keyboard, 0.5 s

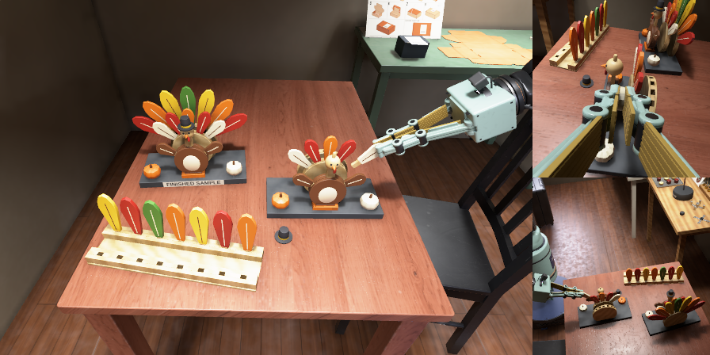R 281 419 602, -87 49 -2, -2 1 100, 6. Base. Camera 616, 1 65 76, 100 -2 0

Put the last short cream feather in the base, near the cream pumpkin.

> d2 f15 w24 j2 x6
